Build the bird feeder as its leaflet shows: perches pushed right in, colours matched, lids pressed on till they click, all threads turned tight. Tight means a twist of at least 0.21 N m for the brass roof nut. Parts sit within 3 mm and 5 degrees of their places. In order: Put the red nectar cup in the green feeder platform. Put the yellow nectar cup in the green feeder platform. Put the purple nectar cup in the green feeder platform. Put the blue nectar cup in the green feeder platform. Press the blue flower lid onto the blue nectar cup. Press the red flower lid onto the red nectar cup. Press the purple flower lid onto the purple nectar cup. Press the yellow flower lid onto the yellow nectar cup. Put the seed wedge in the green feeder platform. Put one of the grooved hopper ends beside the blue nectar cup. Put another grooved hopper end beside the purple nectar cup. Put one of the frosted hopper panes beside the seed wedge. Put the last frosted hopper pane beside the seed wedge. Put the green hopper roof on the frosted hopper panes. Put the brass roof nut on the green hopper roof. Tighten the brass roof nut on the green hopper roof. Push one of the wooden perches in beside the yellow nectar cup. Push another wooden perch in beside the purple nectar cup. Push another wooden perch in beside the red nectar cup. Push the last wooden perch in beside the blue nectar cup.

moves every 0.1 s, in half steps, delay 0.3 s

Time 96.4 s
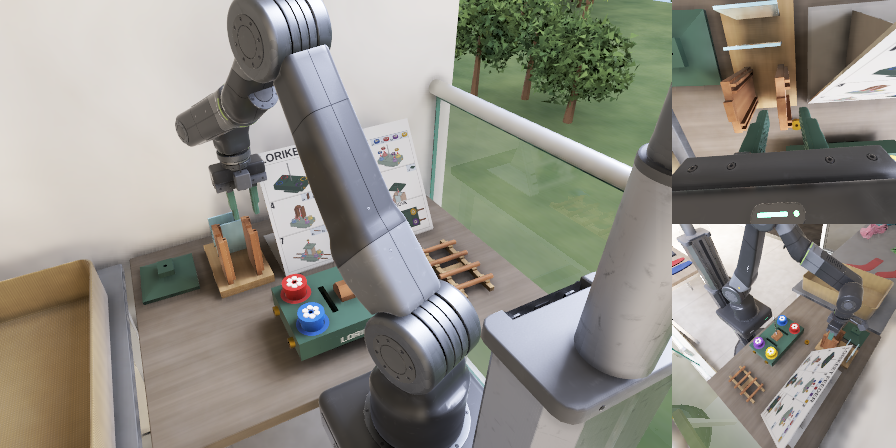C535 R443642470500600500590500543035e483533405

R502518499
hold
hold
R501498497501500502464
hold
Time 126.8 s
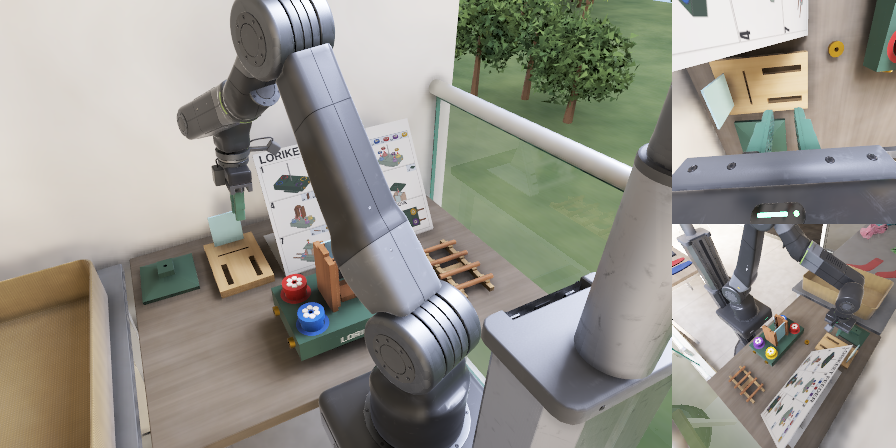C535 R437642470491599495542499409024e483533406

R465524570500498504500
R477516552
R488510532
hold
R501500502
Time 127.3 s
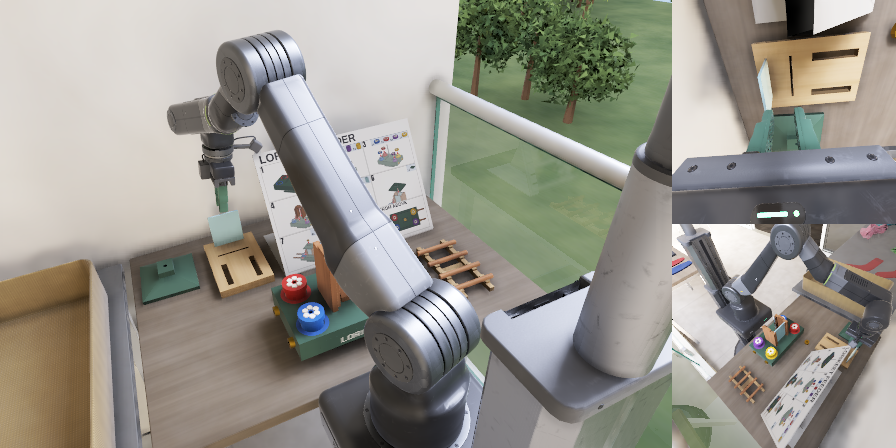C535 R423649490488599493542499409024e473550421

hold
hold
hold
hold
R501496497
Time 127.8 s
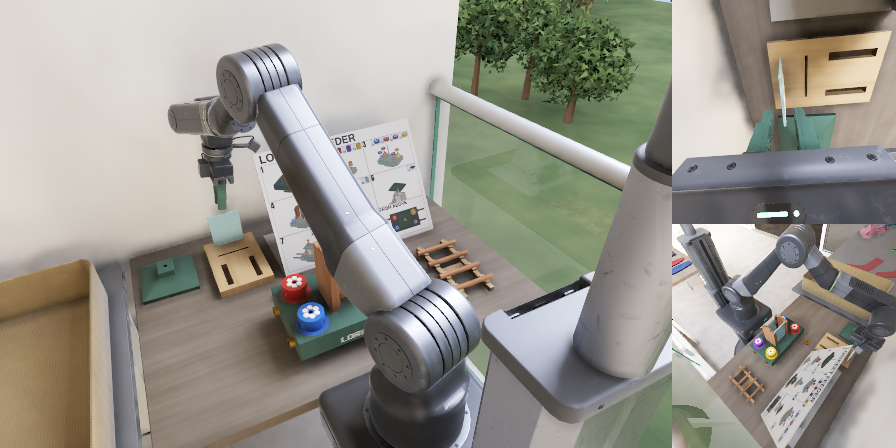C535 R422651495487599494542500409024e471554424

hold
hold
R504498498
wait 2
R502504499
R503512501501502502500
R503526501
R503538501
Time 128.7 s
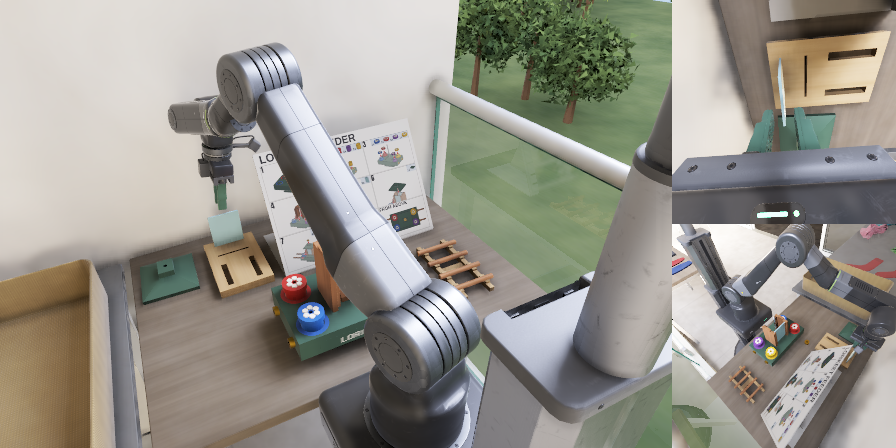C535 R422650494487599494542500409024e471554424

R502540499
R502532499
R501516497
hold
hold
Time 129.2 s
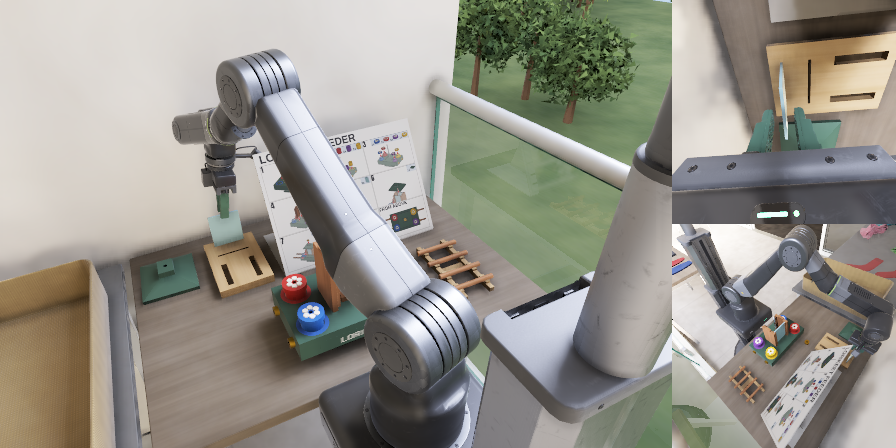C535 R422658495486599494542500409024e470557426

R502498499500500500476
hold
hold
hold
hold
R502498499
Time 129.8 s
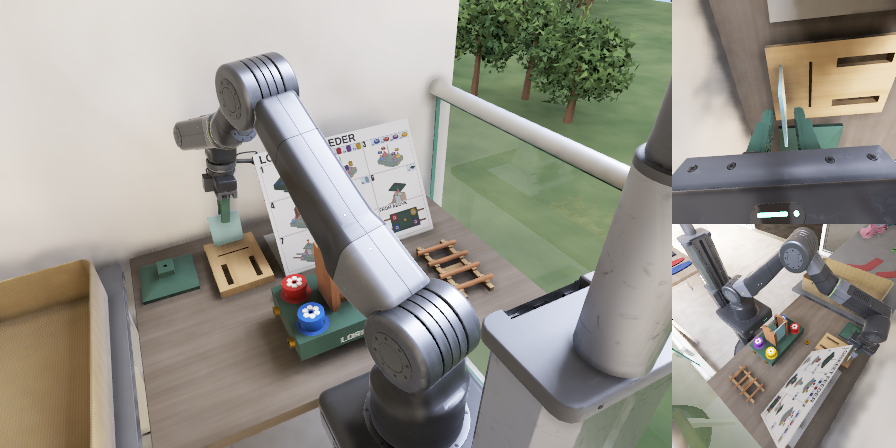C535 R422660495486599494542500409024e469557427

hold
hold
R502474499
R504448494
R513430475
R523428453
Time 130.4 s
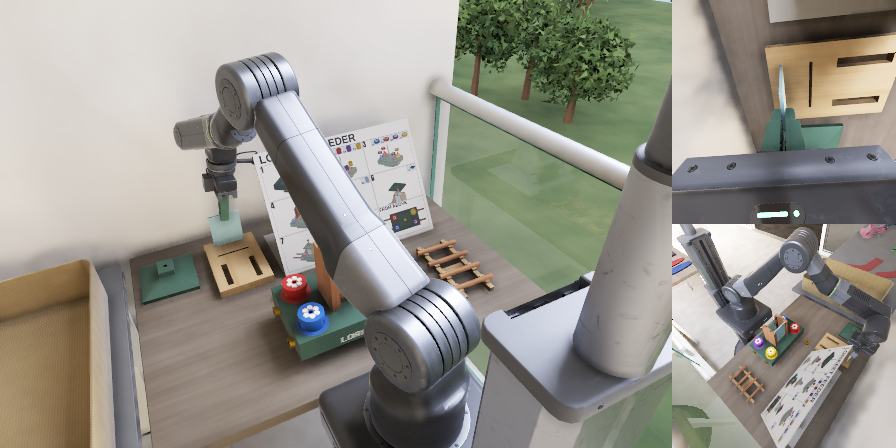C535 R422660495486599494542500409003e469558427

R532430434
R537438420
R539442415
R541442414
R540442413
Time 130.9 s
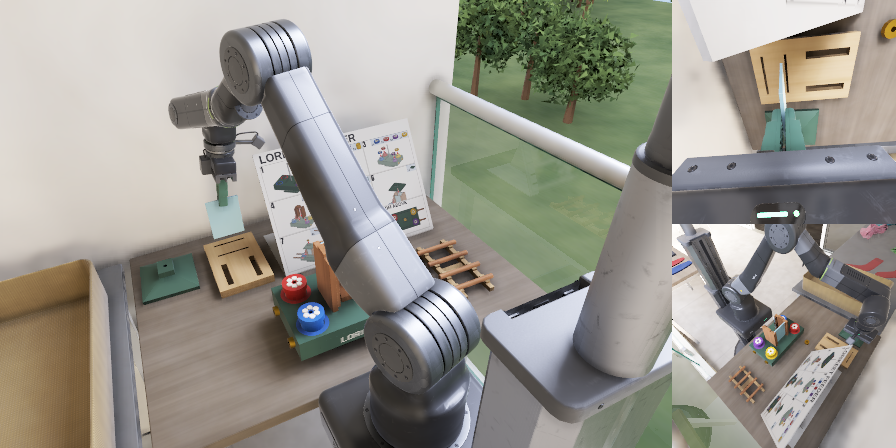C535 R427643484486599494542501409003e476544417

R540442413
R540442413
R540442413
R541442414
R541442414
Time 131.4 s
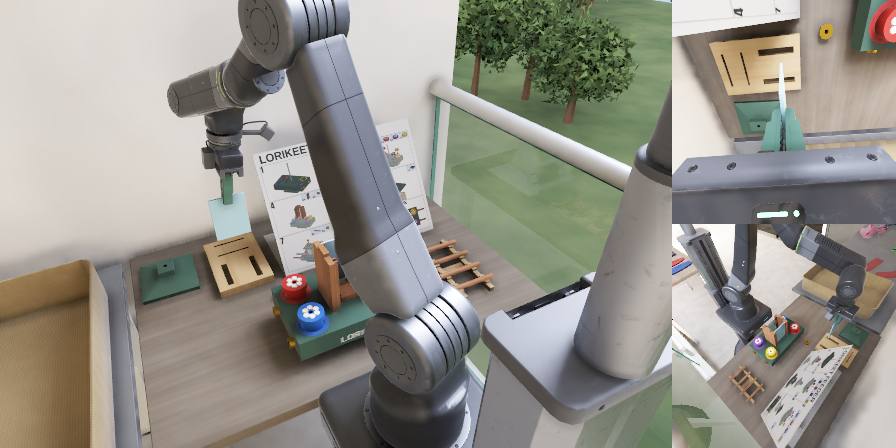C535 R437627461486599495542501409003e489527398

R541442414
R538442413
R539442415
R542444416
R549454426
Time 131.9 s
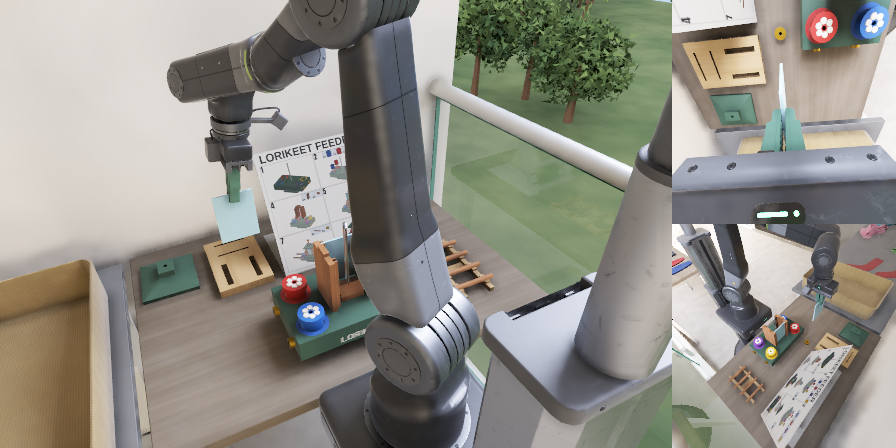C535 R448612438486599494541501409003e507517377

R556464438
R564478457
R575490472
R587506490
R596516504
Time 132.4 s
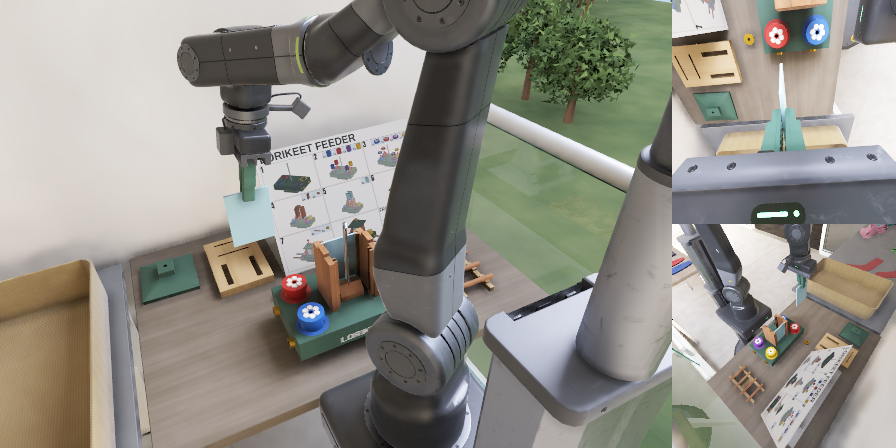C535 R461600418486599494542501409003e528514359

R600524515
R601528517499500498500
R595528517
R586524517
R562518512
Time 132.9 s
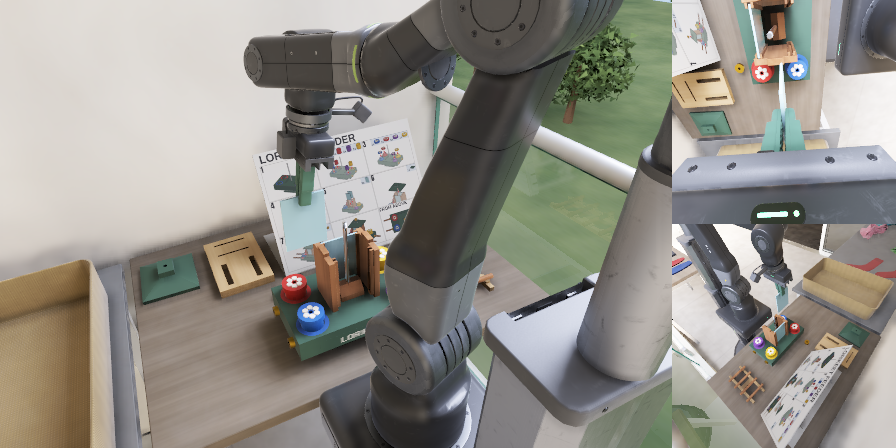C535 R486604418485599494542500409003e538515347

R538512507
R518506505
hold
R501498502
hold
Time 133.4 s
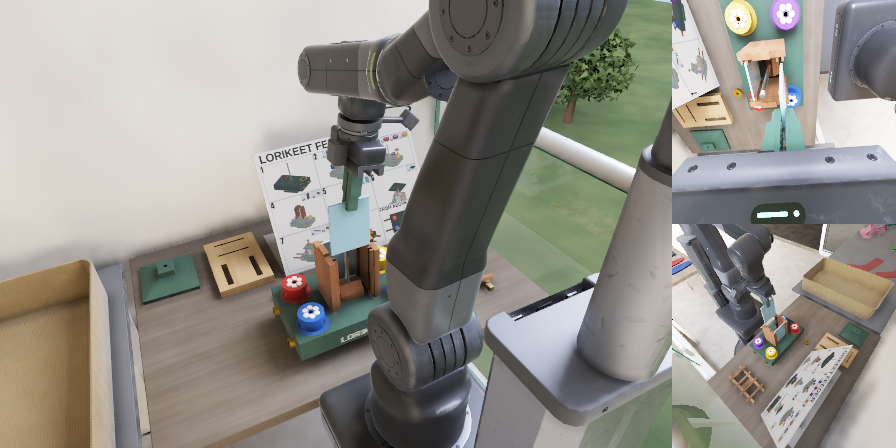C535 R503609421486599493542500409003e535516342

R500500500
hold
R498504501
R499512503
R499520503
R499522503
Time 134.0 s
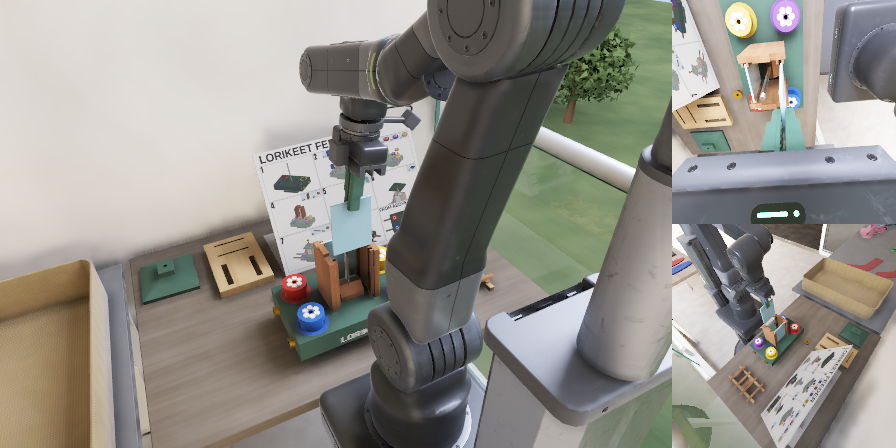C535 R503609421486599494542500409003e535516342

R500518500
hold
hold
R500500500
hold
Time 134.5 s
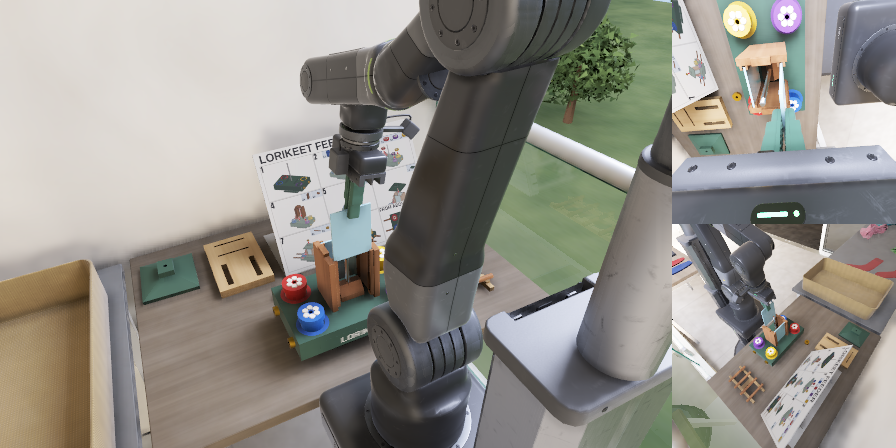C535 R503613421486599493542500409003e533515345

R500508500
R500524500
R500544500
R500564500
R500574500
R500576500
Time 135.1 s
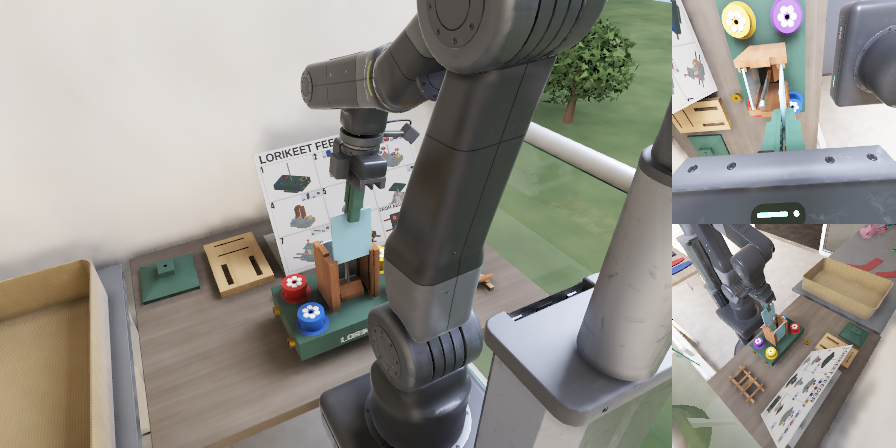C535 R503616421486599494542500409003e533515346

R500568500
R500552500
R500532500
hold
hold
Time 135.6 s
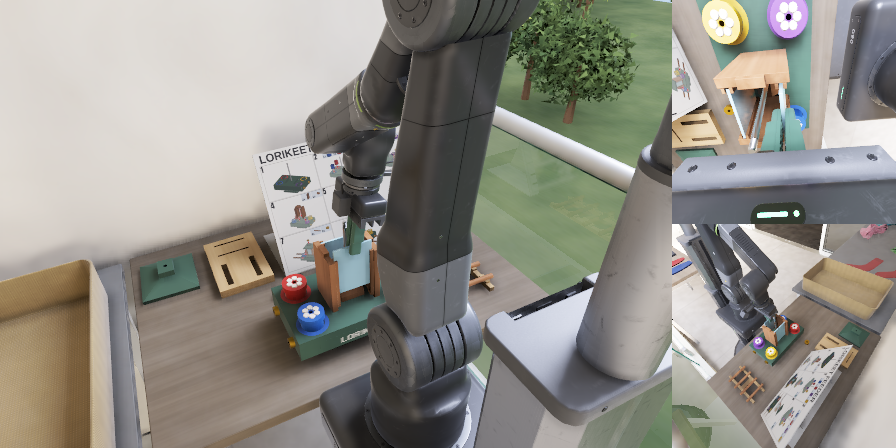C535 R503635421486599493542500409003e526514359

R500502500500500500513
hold
hold
hold
hold
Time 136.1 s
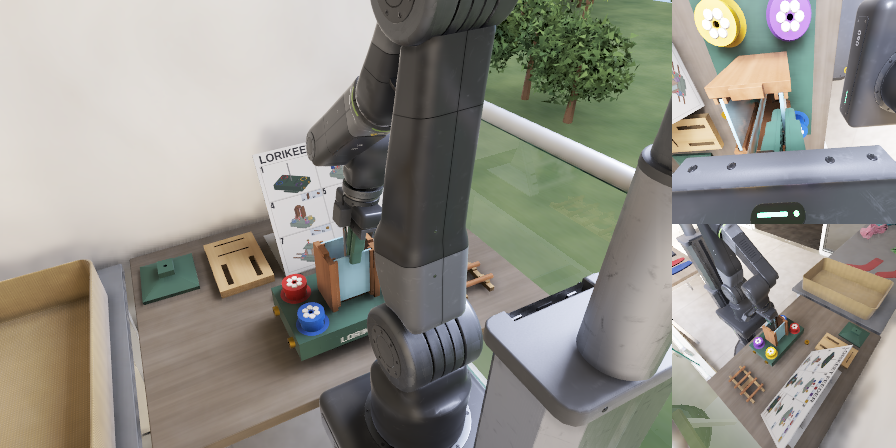C535 R503639421486599494542500409003e525514362

hold
hold
hold
R498500501
hold
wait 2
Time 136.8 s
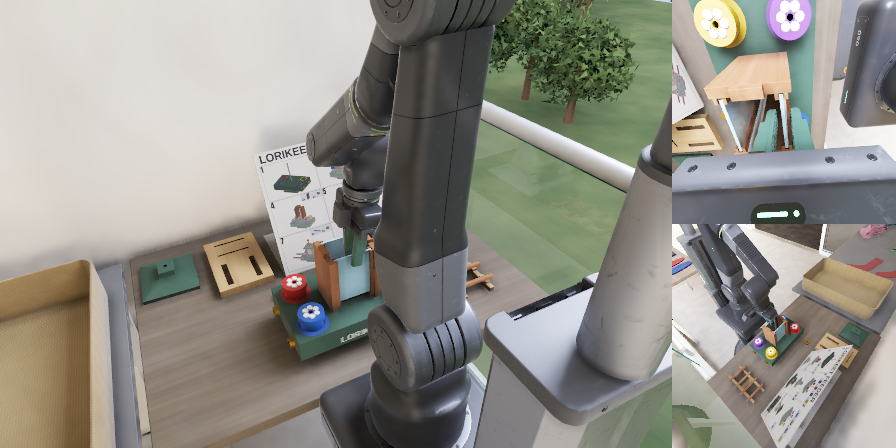C535 R503639421486599494542500409016e524514363

R500482500
R495466502500500500540
R466460513500500500540
R433464527501500497540
R405468542503500497540
R379470562506500499540
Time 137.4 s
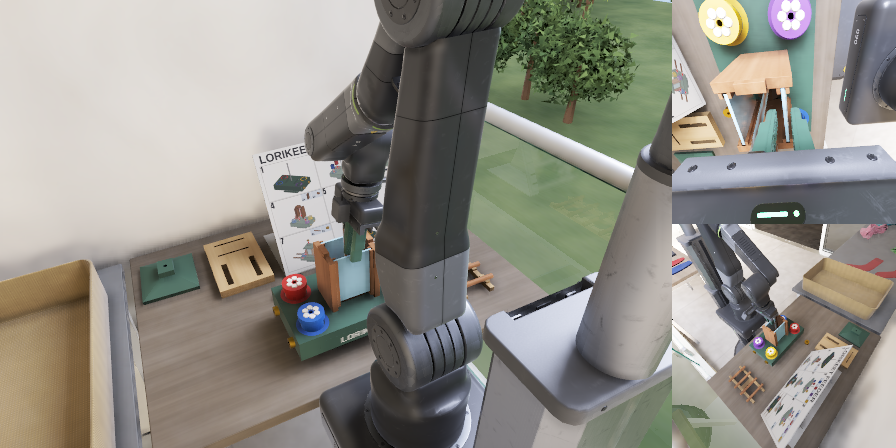C535 R502635422486599494542500409016e526514360

R381488557500498496540
R398502542501498497534
R403512538503500497500
R403524538
R403534538502500499500
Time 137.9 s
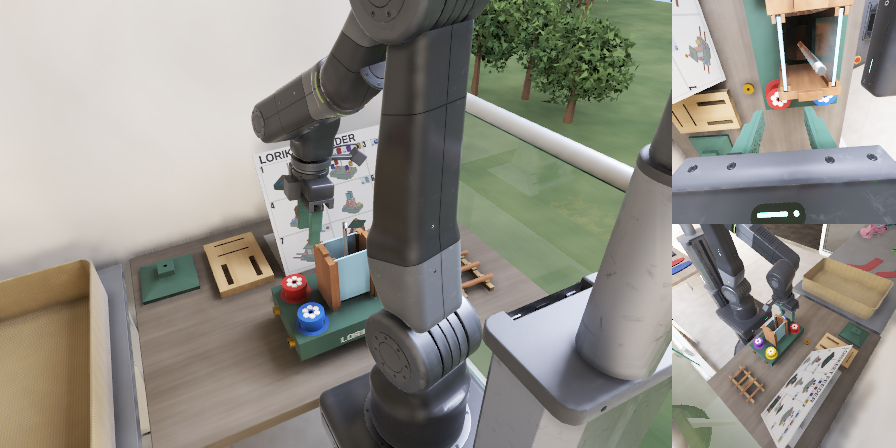C535 R479629431489599495540499409048e519514368

R403540538501500497500
R403544538501500497500
R405544537504500498500
R406542539504502498500
R405542537
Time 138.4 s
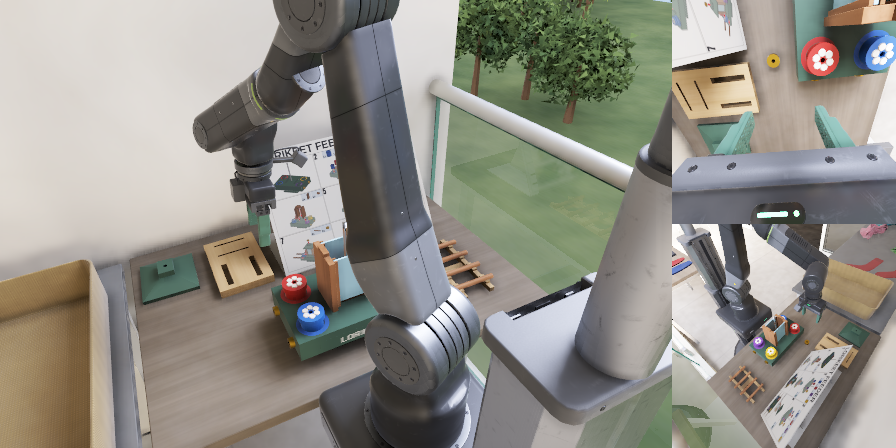C535 R454635441493600496540499408072e500519384

R405544537501500497500
R407544536503500497500
R407542536
R407542536502500499500
R408542538502502499500
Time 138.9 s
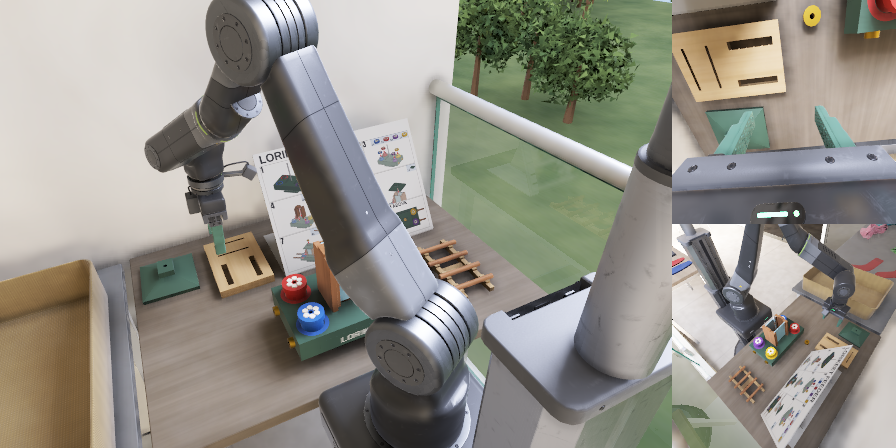C535 R430646450495600497540499408072e478532397

R408542538504502498500
R413538536
R424534531501500497500
R446524521
R466514513
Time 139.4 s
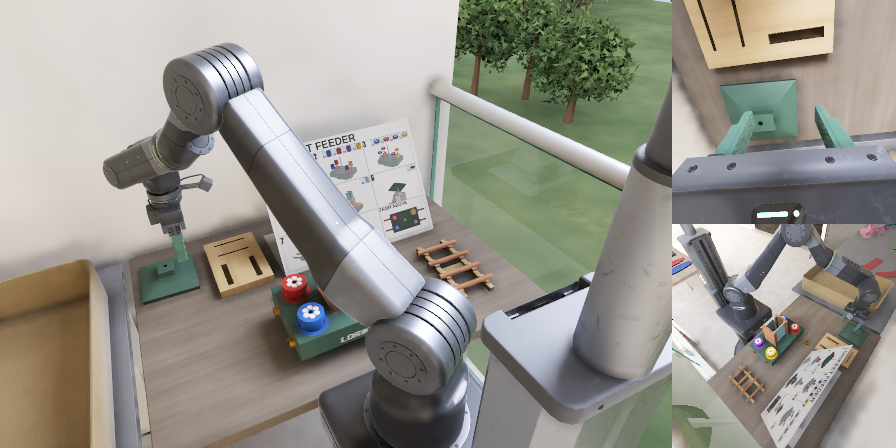C535 R402659462499600499539500408072e458551406

R487504506
hold
R502498499
hold
hold
